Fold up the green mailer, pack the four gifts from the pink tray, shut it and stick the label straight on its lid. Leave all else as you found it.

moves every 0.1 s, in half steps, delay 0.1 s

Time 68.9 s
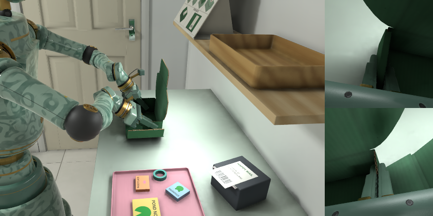C526 R497630479583555509511500401002e452583404 L486634530561579507513499401008e414590587

hold
hold
R499500501500500503500 L500500500
R499502501499500510500
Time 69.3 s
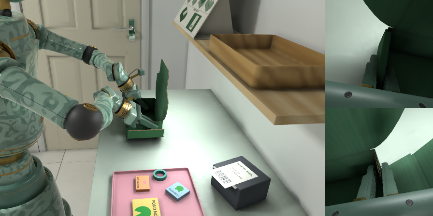C526 R497629479583555510511500401012e452583404 L486634530561579507513499401008e414590587

R500504500499500516500
R499504499499500513500
R499502499
hold
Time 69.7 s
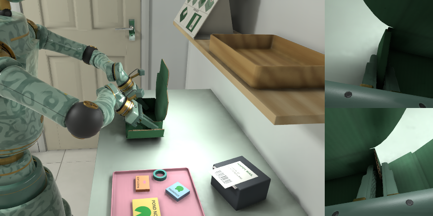C526 R497630479578562509511500401012e452582404 L486634530561579507513499401008e414590587

hold
R500498500500500500488
hold
hold
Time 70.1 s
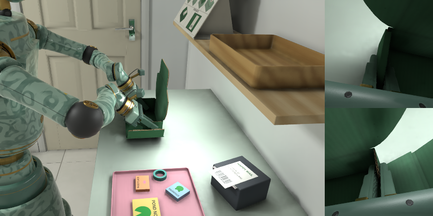C526 R497630479577563509511500401002e452581404 L486634530561579507513499401008e414590587

hold
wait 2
R497500500500500494500
R494502500501500484500
R494508500503500480500
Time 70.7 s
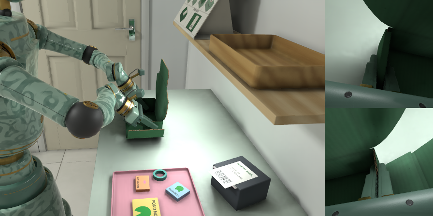C526 R497630479579561509511500401002e452582404 L486634530561579507513499401008e414590587

R494516500501500482500 L500502500
R494520500501500487500
hold
hold
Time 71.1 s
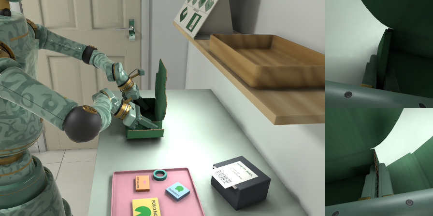C526 R497630479584553509510500401002e451585404 L486634530561579507513499401008e414590587

hold
R493516499 L500500503513502501511
R493512499500500500500 L500498508525502502522
R493510499 L499498513530500504500
L499500513527500501500
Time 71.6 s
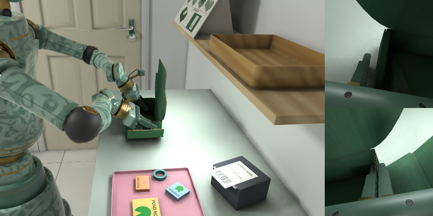C526 R497630479585553509510500401002e451585404 L486634531560579513512508401031e415590585

L500506508517500500500
L499512504
L500518503
L500520503
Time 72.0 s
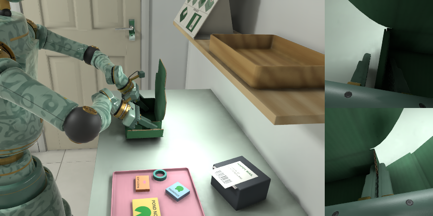C526 R497630479585553509510500401002e451585404 L486634532559577523511520403031e417589582

L500518503
hold
hold
hold
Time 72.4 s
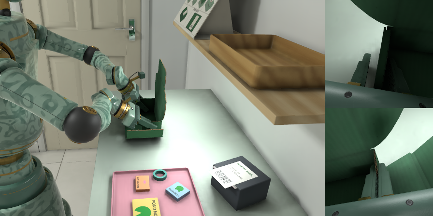C526 R497630479585553509510500401002e451585404 L486635532558578523511520403030e417590582

R493512499500500503500
R490514499500500506500e503496500
Re503496500 L503518503
R492516500500498506500 L503522503
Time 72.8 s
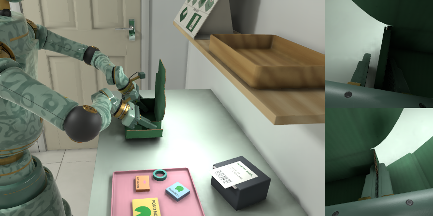C526 R496630479584553508510500400002e451585404 L486635532558578523511520403030e417590582

L503526503
L503528503
L503528503
L503528503
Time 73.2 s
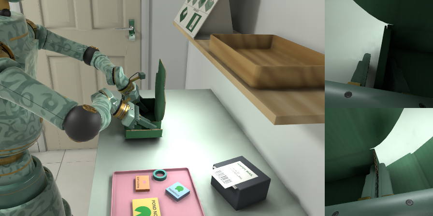C526 R496630479584553509510500400002e451585404 L486636532558579523511520403030e417590582

hold
hold
hold
L504518499491500492493
L504514493479502490485
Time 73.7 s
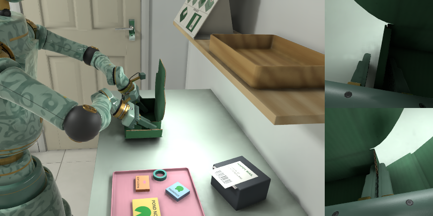C526 R496630479584553509510500400002e451585404 L485636532557579521510519402030e417590582

L506510491477500489500
L504508493480498489492
L504510496486500492484
L503510497
